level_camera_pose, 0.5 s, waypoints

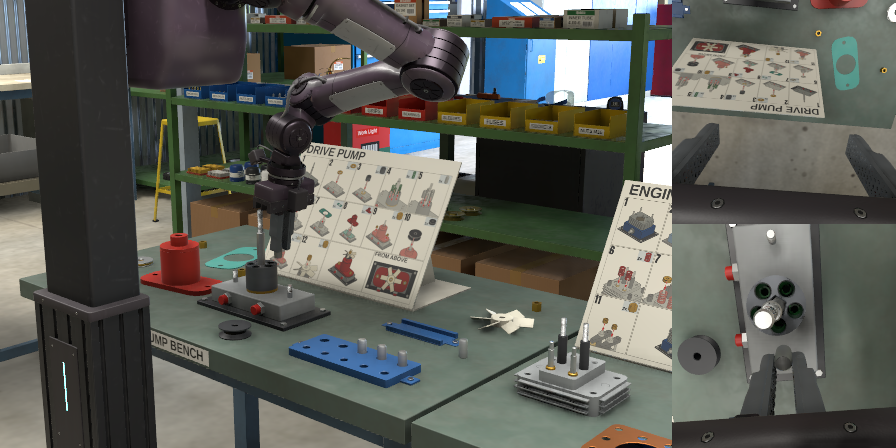R -106 438 1688, -10 99 9, 68 0 74, 13. L -45 25 1961, 0 100 0, -74 0 68, 110. Base. Camera 574, 0 23 97, 100 1 0
R474609672490599509568500574013 L489506740500600500426500568110 B500500500

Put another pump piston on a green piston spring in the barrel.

R471608677489599509568501574000 B501500500
